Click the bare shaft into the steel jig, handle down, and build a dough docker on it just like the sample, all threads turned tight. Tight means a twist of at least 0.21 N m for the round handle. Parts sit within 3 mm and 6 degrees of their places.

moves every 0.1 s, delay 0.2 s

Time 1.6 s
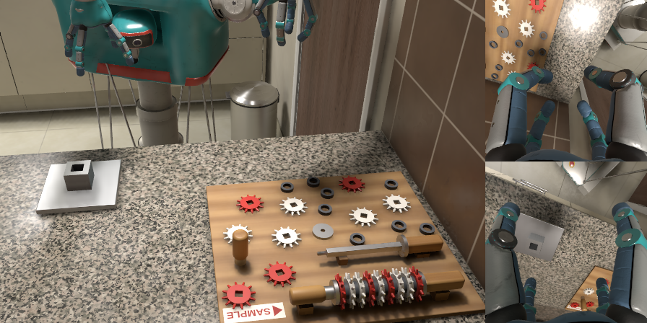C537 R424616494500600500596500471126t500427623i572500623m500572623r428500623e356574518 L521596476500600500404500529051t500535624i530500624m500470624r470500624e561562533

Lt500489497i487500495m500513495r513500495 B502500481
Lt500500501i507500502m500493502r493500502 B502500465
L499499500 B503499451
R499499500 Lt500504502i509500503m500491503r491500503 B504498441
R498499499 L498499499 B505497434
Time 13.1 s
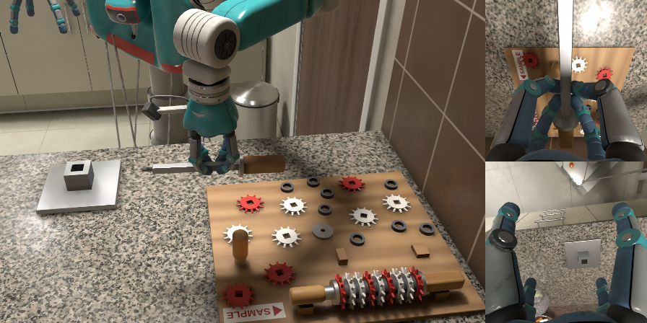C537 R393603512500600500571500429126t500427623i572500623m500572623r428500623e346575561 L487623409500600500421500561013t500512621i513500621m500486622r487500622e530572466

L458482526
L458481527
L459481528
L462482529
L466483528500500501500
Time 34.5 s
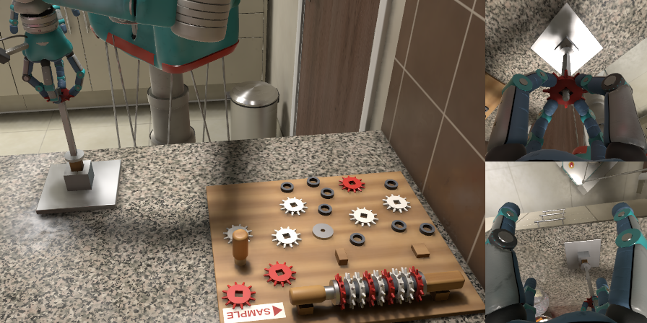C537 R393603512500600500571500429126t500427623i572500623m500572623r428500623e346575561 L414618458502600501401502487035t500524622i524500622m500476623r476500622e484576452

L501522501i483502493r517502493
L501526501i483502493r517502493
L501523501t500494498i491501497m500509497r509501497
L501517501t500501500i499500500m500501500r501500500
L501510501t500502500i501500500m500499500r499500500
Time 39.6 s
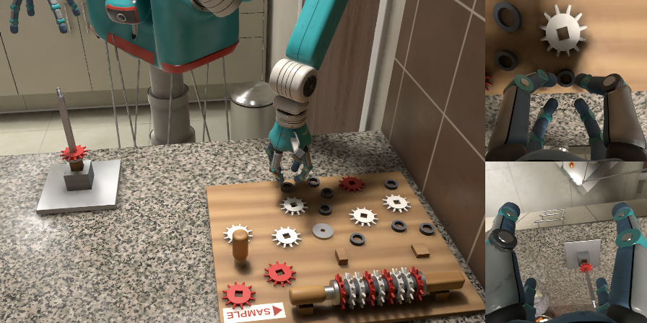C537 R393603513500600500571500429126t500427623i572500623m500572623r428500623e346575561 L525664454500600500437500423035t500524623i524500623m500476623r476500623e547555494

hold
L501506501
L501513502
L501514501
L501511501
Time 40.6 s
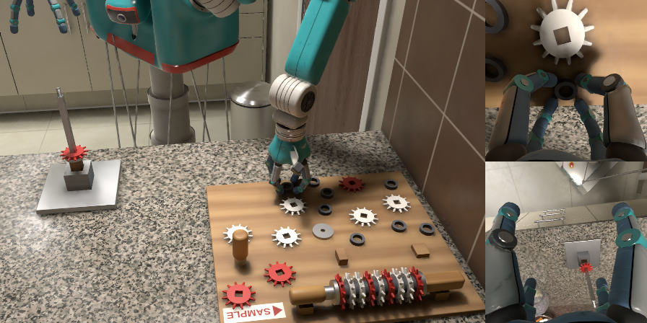C537 R393603513500600500571500429126t500427623i572500623m500572623r428500623e346575561 L525672454500600500437500423034t500524623i524500623m500476623r476500623e546559489

Lt500496500i496500500m500504500r503500500
Lt500490500i490500500m500510500r510500500
Lt500495498i493500497m500508497r507500497
Lt500490495i485500493m500515493r515500493
Lt500487493i481500490m500520489r519500490
Lm500518491r517500492
Li483500492r516500493
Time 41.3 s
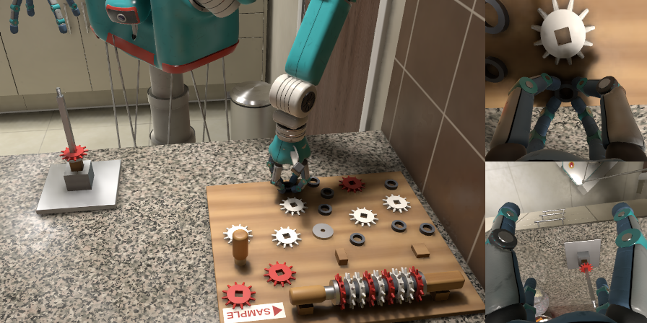C537 R393603513500600500571500429126t500427623i572500623m500572623r428500623e346575561 L525672454500600500437500423022t500518622i518500622m500482622r482500621e546559489

hold
hold
L500487500
L498473499
L491464494
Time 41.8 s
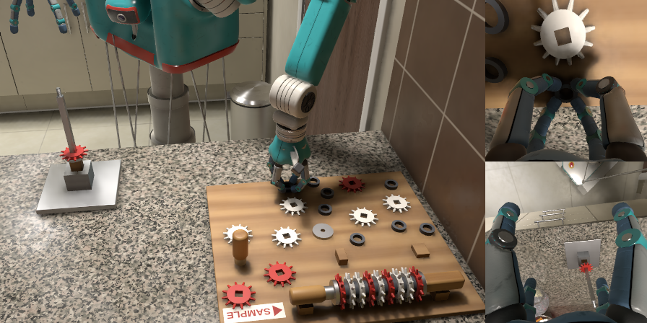C537 R393603513500600500571500429126t500427623i572500623m500572623r428500623e346575561 L525672454500600500437500423021t500517622i517500622m500483622r483500622e546559489

L480462487
L470466480
L463473476
L458477477
L456477480
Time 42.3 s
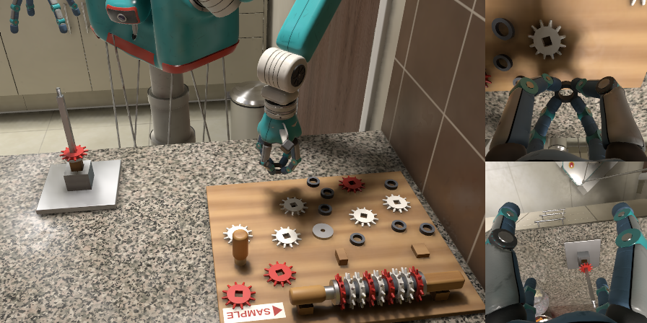C537 R393603513500600500571500429126t500427623i572500623m500572623r428500623e346575561 L517655449500600500437500423021t500517622i517500622m500483622r483500622e547555495

L456477482
L455478485
L453478488
L453478491
L453478495499499500500
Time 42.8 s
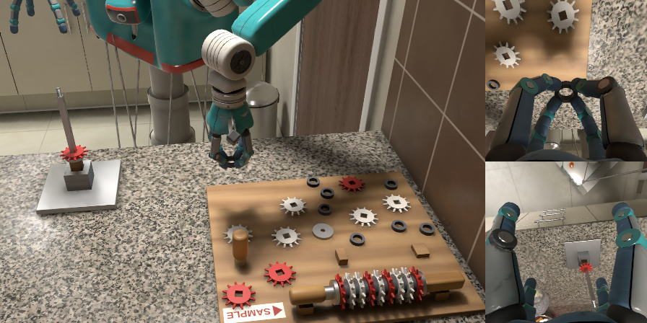C537 R393603513500600500571500429126t500427623i572500623m500572623r428500623e346575561 L490642437500600500437500423021t500517622i517500622m500483622r483500622e541564479

L451477498
L451478501e472512473
L452478504e469508475
L453478507
L453478511
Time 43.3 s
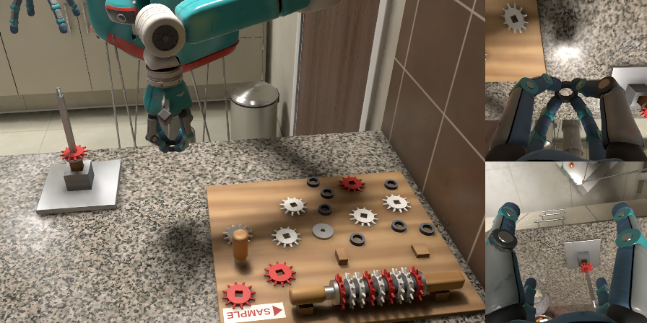C537 R393603513500600500571500429126t500427623i572500623m500572623r428500623e346575561 L466631435500600500437500422021t500517622i517500622m500483622r483500622e530570467

L453477514
L455477517
L456477520i483501492m500517492r517501492
L457477522
L459477524499500501500e460492494
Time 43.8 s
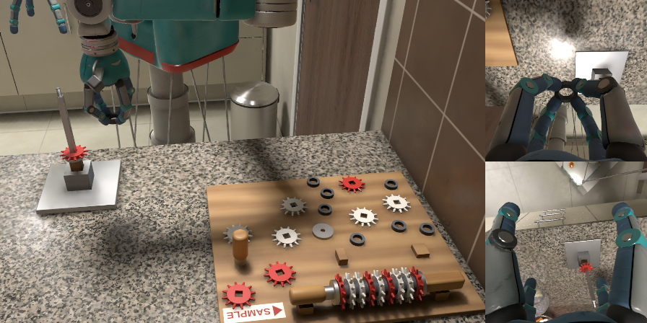C537 R393603512500600500571500429126t500427623i572500623m500572623r428500623e346575561 L440619441500600500437500422021t500517622i517500622m500483622r483500622e510573456

L461478526
L467484524
L473492520
L484504512
L494513506i483501491r517501491
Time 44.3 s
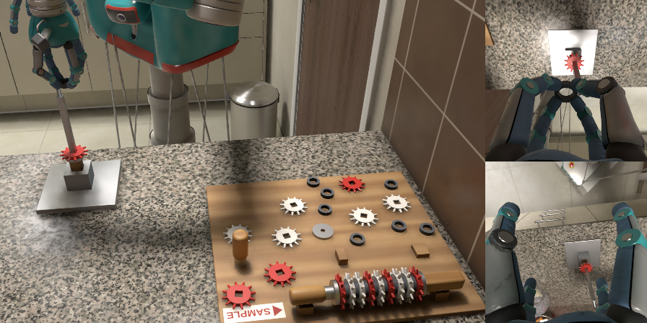C537 R392603513500600500571500429126t500427623i572500623m500572623r428500623e346575561 L417608455500600499437499422021t500517622i517500622m500483622r483500622e486570453

L499510503
L500503501
hold
hold
hold
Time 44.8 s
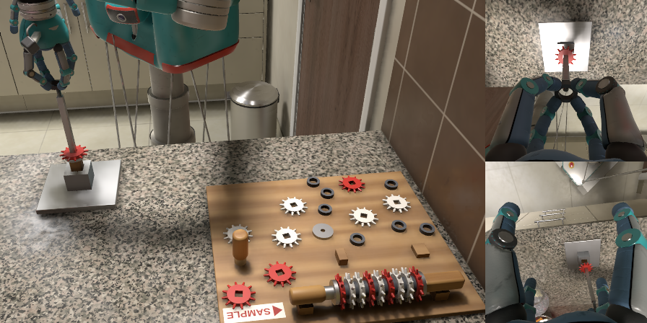C537 R393603512500600500571500429126t500427623i572500623m500572623r428500623e346575561 L414612457500600499437499422021t500517622i517500622m500483622r483500622e484572452

hold
L502498501
Li483501491r517501491
Li483501491r517501491
Li483501491r517501491
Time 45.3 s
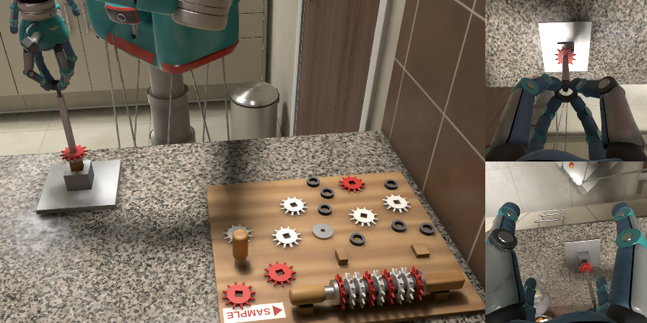C537 R393603512500600500571500429126t500427623i572500623m500572623r428500623e346575561 L414612457500600499437499422021t500517622i517500622m500483622r483500622e485572452

Li483501491r517501491
Li483501491r517501491
L501501502501500499500i483501491r517501491
L500506503i483501490m501517491r517501491
L500509503501500499500i483501490m501517491r517501491
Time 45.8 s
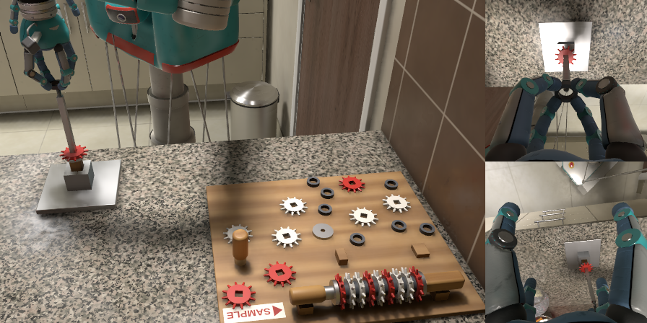C537 R393603512500600500571500429126t500427623i572500623m500572623r428500623e346575561 L414612457500600499437499422021t500517622i517500622m500483622r483500622e485572452

L500509502i483501491m501517491r517501491
L501507502i483501491m501517491r517501491
L501504502i483502491m501518491r517502491
L500502501i483502491m501518491r517502491
L500502500i483502491m501517491r517502491
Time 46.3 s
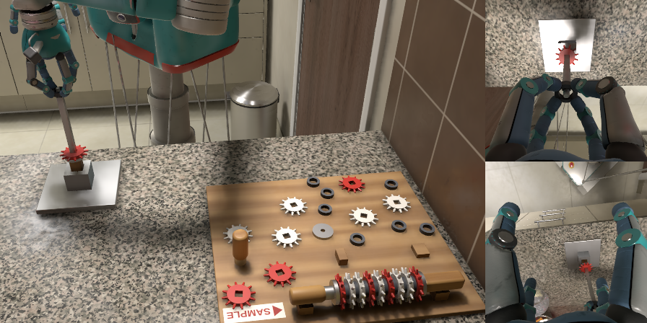C537 R393603512500600500571500429126t500427623i572500623m500572623r428500623e346575561 L414617458501600501437501422021t500517622i517500622m500483622r483500622e484574452

L501502500i483502491m501517491r517502491
Li483502491m501517491r517502491
L501499501i483502491m501517491r517502491
Li483502491m501517491r517502491
Li483502491m501517491r517502491
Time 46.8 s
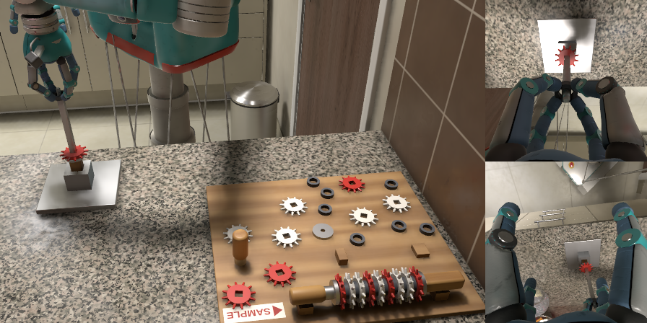C537 R393603512500600500571500429126t500427623i572500623m500572623r428500623e346575561 L414618458501600501437501422021t500517622i517500622m500483622r483500622e484575452

L501504501i483502491m501517491r517502491
L501514501500500501500i483502492m501517491r517502491
L501522501i483502492m501517491r517502491
L501525501i483502491m501517491r517502491
L501523502t500494497i491501496m500509496r509501496
L501516502t500499500i499500500m500501500r501500500
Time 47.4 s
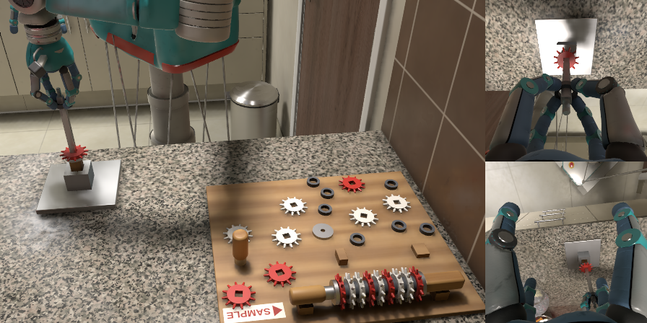C537 R393603512500600500571500429126t500427623i572500623m500572623r428500623e346575561 L414626458500600501437501422021t500517622i517500622m500483622r483500622e485579451

L501509501t500501500i501500500m500499500r499500500
L501503501t500502500i502500500m500497500r497500500
Lt500503499i503500499m500496499r497500499
Lt500505500i505500500m500494500r495500500
Lt500506500i506500500r495500500
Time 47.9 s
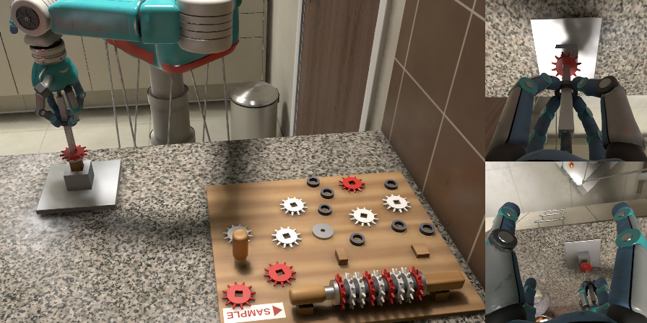C537 R393603512500600500571500429126t500427623i572500623m500572623r428500623e346575561 L414632458500600501437501422025t500519623i519500623m500481623r481500623e485581451

Lt500504501m500496501r496500501
Li503500501r497500501
L501495501
L501483500
L500470500
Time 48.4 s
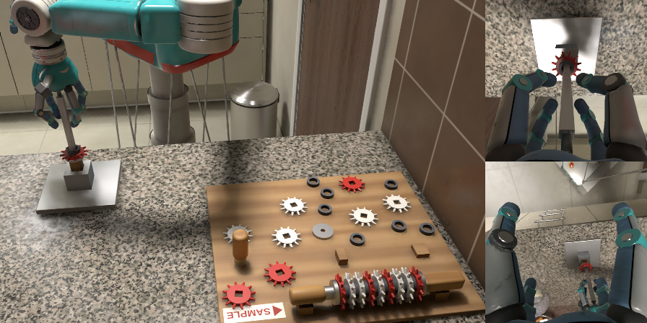C537 R393603512500600500571500429126t500427623i572500623m500572623r428500623e346575561 L414633458500600501437501422037t500525623i525500623m500475623r475500623e485581451

L500458501
L503452499500501500500t500506500i506500500m500494500r494500500
L511455493t500510500i510500500m500490500r490500500
L520469485500502500500i509500500
L530494478500503500500
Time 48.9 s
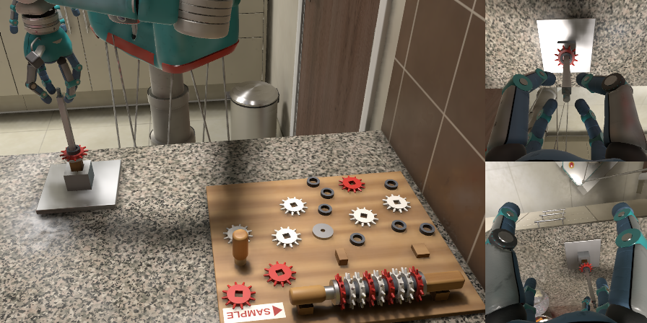C537 R392603512500600500571500429126t500427623i572500623m500572623r428500623e346575561 L414616458500600501437500423039t500526623i526500623m500474623r474500623e485574452

L537515474500503500500
L539523473500504500500
L540524475500504500500e538503507
L540525476500503500500
L541525477500503500500
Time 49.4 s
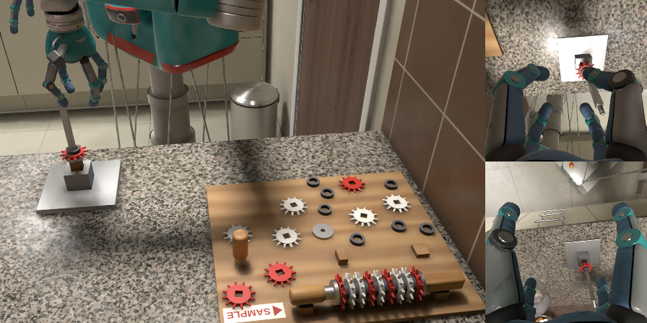C537 R393603512500600500571500429126t500427623i572500623m500572623r428500623e346575561 L430615446500600501433500426057t500535623i535500623m500465623r465500623e501574453

L542524478500504500500
L542524480499504500500
L543524481499503500500
L544524482500503499500
L544524483500504500500
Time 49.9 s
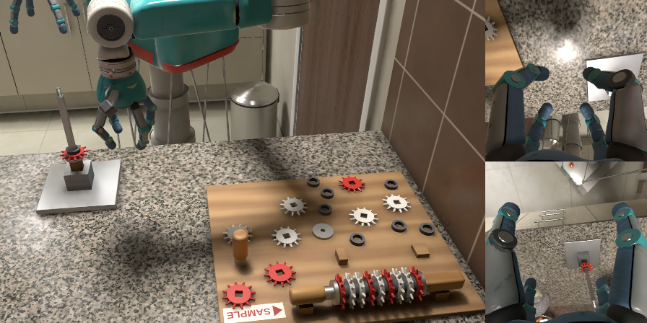C537 R393603512500600500571500429126t500427623i572500623m500572623r428500623e346575561 L452629433500600501428500431057t500535623i535500623m500465623r465500623e519574459

L544524485500504500500
L545524486500503500500
L545524487499503500500
L546524488499503500500
L544524490500503500500
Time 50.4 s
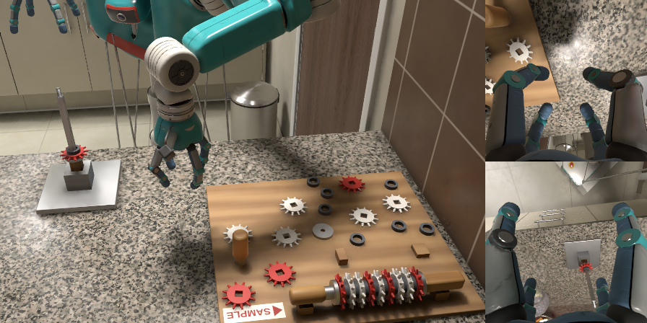C537 R393603513500600500571500429126t500427623i572500623m500572623r428500623e346575561 L479644423500600501423500436057t500535623i535500623m500465623r465500623e533572468

L537526492500503500500
L526528495
L515527498500501500500
L507523500500501500500
L502511500
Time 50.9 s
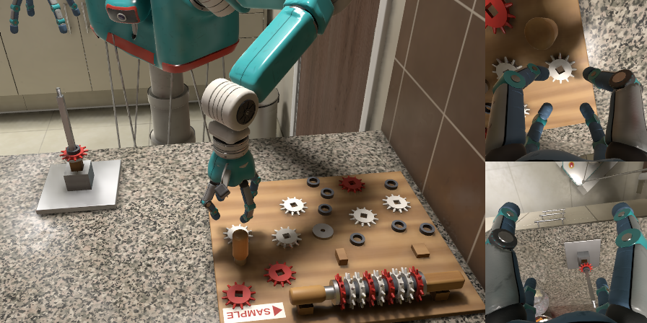C537 R393603513500600500571500429126t500427623i572500623m500572623r428500623e346575561 L497657418500600500420500440057t500535623i535500623m500465623r465500623e536573470

hold
hold
L500499501
hold
L500501500
L500507500
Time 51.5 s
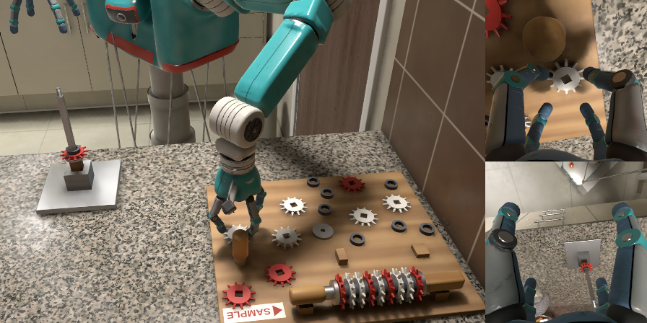C537 R393603513500600500571500429126t500427623i572500623m500572623r428500623e346575561 L499664418500600500420500440057t500535623i535500623m500465623r465500623e535575469

L500512500500499500500
L501512500
L501510500
L500509501
L500507501
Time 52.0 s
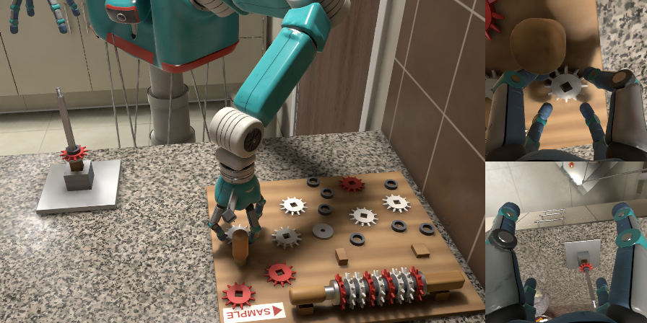C537 R393603512500600500571500429126t500427623i572500623m500572623r428500623e346575561 L499669418500600500420500440057t500535623i535500623m500465623r465500623e534577468

L501503500
hold
Lt500494500i494500500m500506500r506500500
Lt500488500i488500500m500512500r512500500
Lt500488500m500512500r512500500
Lt500490500i488500500m500511500r512500500
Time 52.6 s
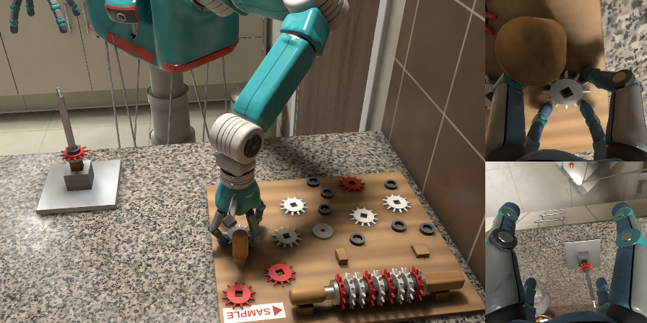C537 R393603513500600500571500429126t500427623i572500623m500572623r428500623e346575561 L499671418500600500420500439055t500534623i535500623m500466623r465500623e534579467

L500501501500500500500t500495498i493500498m500507498r507500498
Lt500490495i486500494m500515494r514500494
Lt500485493i480500490m500521490r520500490
hold
Li482500492r518500492
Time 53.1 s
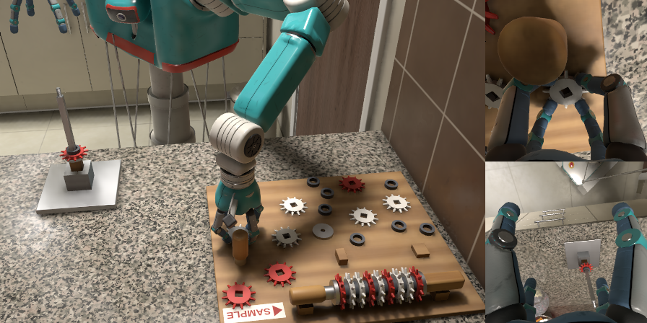C537 R393603513500600500571500429126t500427623i572500623m500572623r428500623e346575561 L499671418500600500420500439036t500524623i525500623m500475623r475500623e534579467

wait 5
L499487501
L497473500
L487461499500501500500
L475458500500502500500
L463462500500503500500
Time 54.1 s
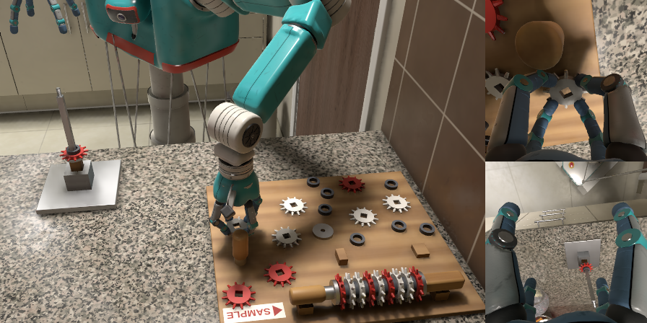C537 R393603512500600500571500429126t500427623i572500623m500572623r428500623e346575561 L498664418500600500420500440034t500524623i524500622m500476623r476500622e534576468

L456468500500504500500
L452470502500504499500e481503486
L452471505500504499500
L453471509500504500500
L453471512500503500500
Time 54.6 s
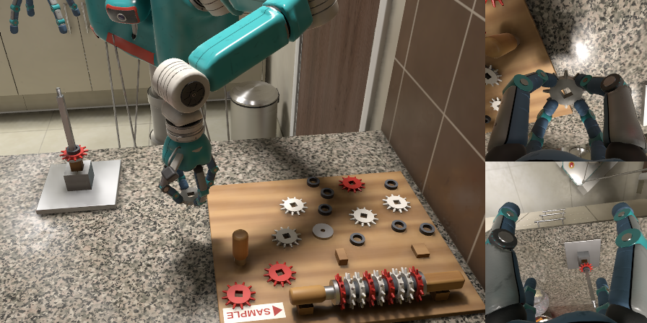C537 R393603512500600500571500429126t500427623i572500623m500572623r428500623e346575561 L475646418501600500416501445034t500524623i524500622m500476623r476500622e529575465

L454471514500503500500
L454472516500504500500
L455472520500504500500
L457472523500504500500
L460472526500504500500
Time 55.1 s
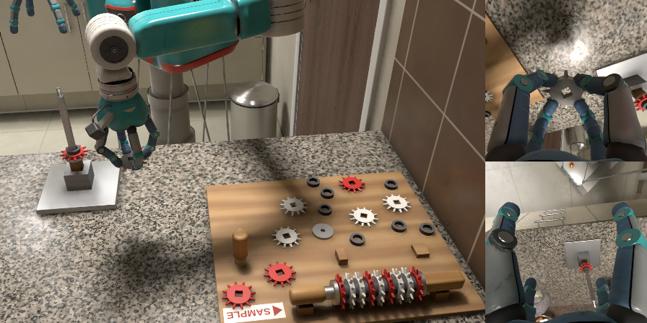C537 R393603512500600500571500429126t500427623i572500623m500572623r428500623e346575561 L447629427501600500412501452034t500524623i524500622m500476623r476500622e512577456

L461471529500504500500
L462471532500503500500e468491495
L465472533500503500500e469489497
L467472535501504500500e470488499
L470474535501504500500e469490500
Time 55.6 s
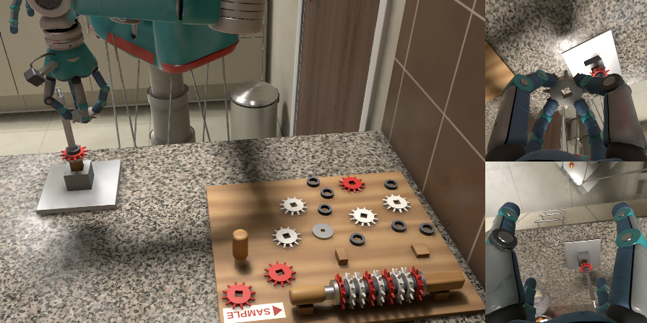C537 R393603512500600500571500429126t500427623i572500623m500572623r428500623e346575561 L426614442502600500409501458034t500524623i524500622m500476623r476500622e495573453

L475483531500503500500
L481493525500503501500
L490506515
L497514506
L500511502i482501492r517501493
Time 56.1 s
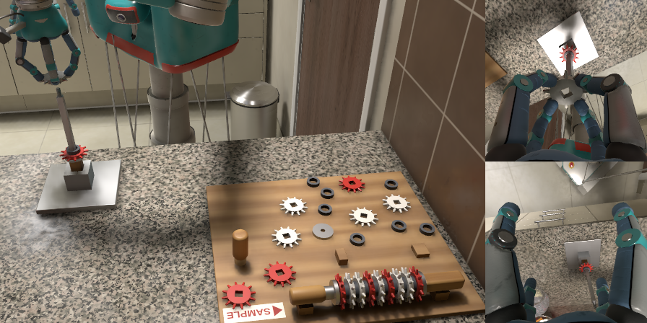C537 R392603513500600500571500429126t500427623i572500623m500572623r428500623e346575561 L414608456501600500407501463034t500524623i524500622m500476623r476500622e484570453

hold
L500499501
hold
L501500501i483501492r517501493
L502504502i483501492r517501493
L502507503500500499500i483501492r517501493
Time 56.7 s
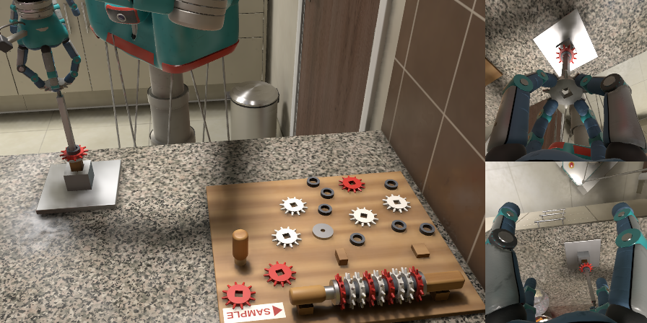C537 R393603513500600500571500429126t500427623i572500623m500572623r428500623e346575561 L413612457501600500407501463034t500524623i524500622m500476623r476500622e483572452

L502508503i483501493r517501493
L501508502i483501493r517501493
L501506501i483501493r517501493
L501504501i483501493r517501493
L501503501i483501493r517501493
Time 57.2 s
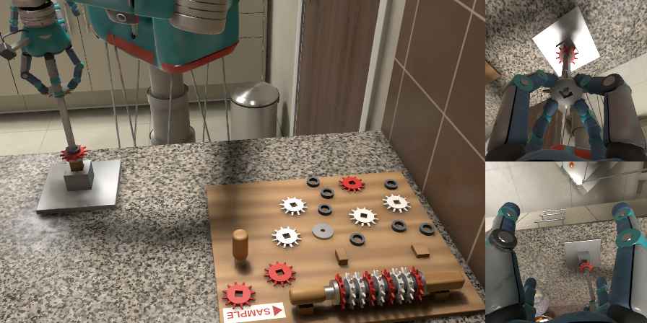C537 R393603512500600500571500429126t500427623i572500623m500572623r428500623e346575561 L414616458502600500407502463034t500524623i524500622m500476623r476500622e484574452

L500502500i483501493r517501493
Li483501492r517501493
L501499501i483501492r517501493
Li483501493r517501493
Li483502493r517502493
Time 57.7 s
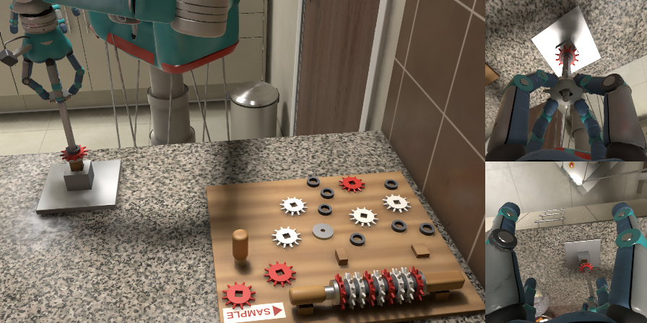C537 R393603512500600500571500429126t500427623i572500623m500572623r428500623e346575561 L414618458502600500407502463034t500524623i524500622m500476623r476500622e484575452

L500500501i483502493r517502493
L501509501i483502493r517502493
L501519501i483502493r517502493
L501525501501500501500i483502493r517502493
L501525501t500490496i487501495m500515494r513501495
L501520501t500496499i495500499m500505499r504500499
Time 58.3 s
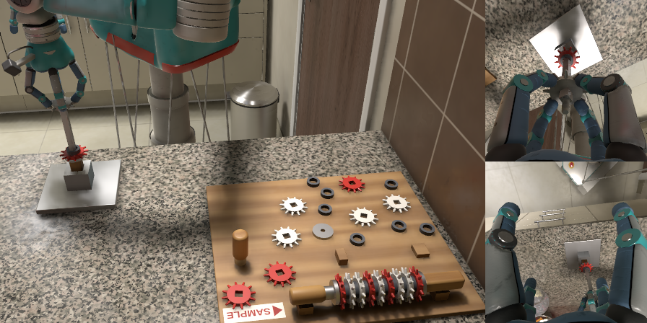C537 R393603512500600500571500429126t500427623i572500623m500572623r428500623e346575561 L414624458502600500407502463034t500524623i524500622m500476623r476500622e484577451

L501514501t500501500i501500500m500499500r499500500
L501506501t500502500i502500500m500498500r498500500
L501501501t500503500i503500500m500497500r497500500
Lt500504500i504500500m500496500r496500500
Lt500506500i506500500m500495500r495500500
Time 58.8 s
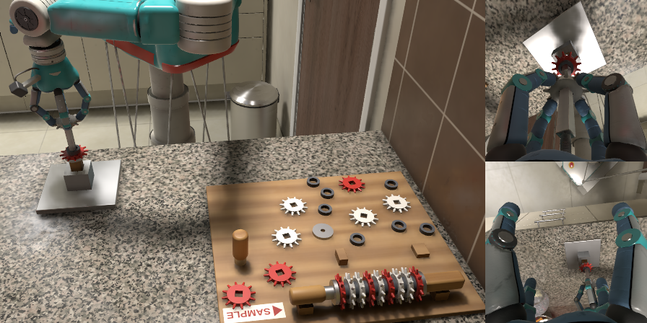C537 R393603512500600500571500429126t500427623i572500623m500572623r428500623e346575561 L414632458501600501407502463038t500526623i526500623m500474623r474500623e485581451

Lt500504500i504500500
Lm500497500
hold
Lr499500500
L501492500
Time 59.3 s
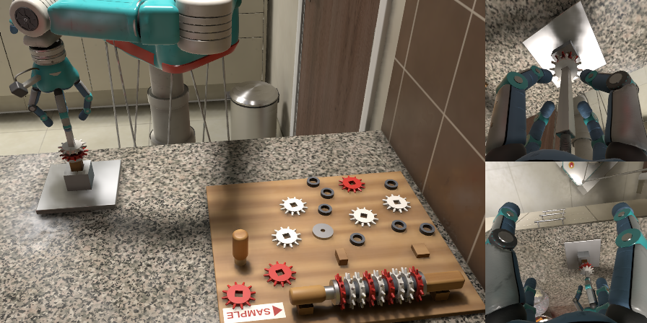C537 R393603512500600500571500429126t500427623i572500623m500572623r428500623e346575561 L414633458501600501407502463049t500531623i531500623m500469623r469500623e485581451

L500480500
L500466501
L500456501
L506453499t500495500i495500500m500505500r504500500
L516457497
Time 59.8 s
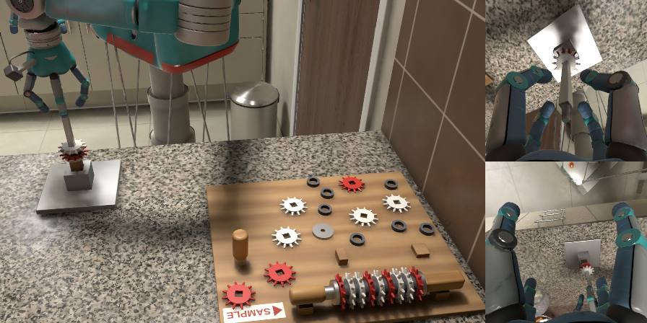C537 R393603512500600500571500429126t500427623i572500623m500572623r428500623e346575561 L414620458501600501407501463049t500531623i531500623m500468623r469500623e484576452

L529474494500499500500t500495500m500505500r504500500
L541496491t500496500i496500500m500504500r504500500
L548511489500499500500t500498500i498500500r501500500e549499507
L549516490500499500500t500494498i492500497m500509497r508500498
L549516492500499500500t500498500i498500500m500503500r501500500
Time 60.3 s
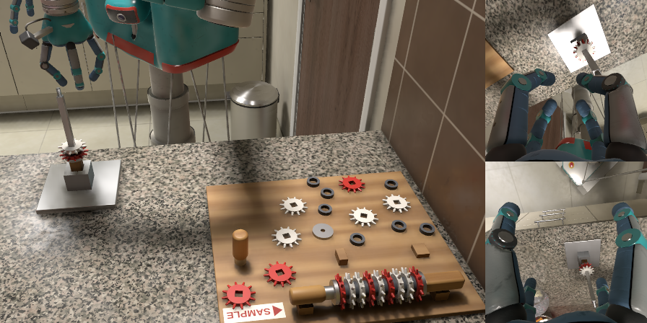C537 R393603512500600500571500429126t500427623i572500623m500572623r428500623e346575561 L428610454501600501407501462037t500525623i526500623m500474623r473500623e495571453

L549517493500499500500t500494498i492500498m500508497r508500498
L549517494500499500500t500502501i502500502m500497501r499500501
L550518494500499500500t500503501i503500501
L549518494500498500500
L549519494
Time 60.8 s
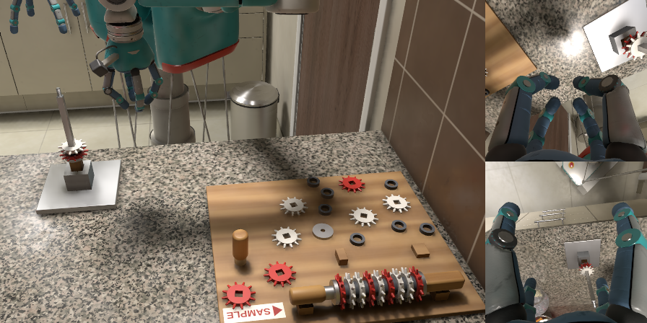C537 R393603512500600500571500429126t500427623i572500623m500572623r428500623e346575561 L454620450500600501408501460028t500521622i521500622m500480622r478500622e522570462

L548519494500499500500
L548519493
L547519492500499500500
L548519491500498500500e517491526
L548518491
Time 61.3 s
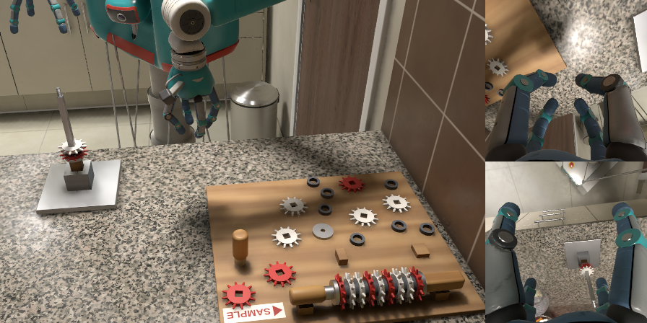C537 R393603513500600500571500429126t500427623i572500623m500572623r428500623e346575561 L483632445500600501409500458034t500524623i524500623m500476623r476500623e542561482

L548518490499499500500
L548518490500498499500
L548518491
L548517491500499500500
L549516492499499500500
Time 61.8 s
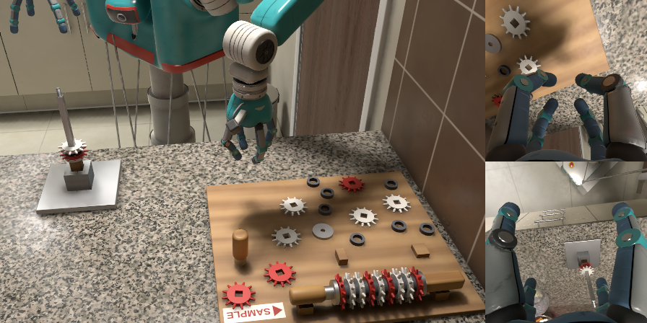C537 R393603513500600500571500429126t500427623i572500623m500572623r428500623e346575561 L509643440500600501411501455035t500524623i524500623m500476623r476500623e547558492

L549516494499499500500
L549516496e504503504
L545517496500499500500
L537521497
L525524498500499499500
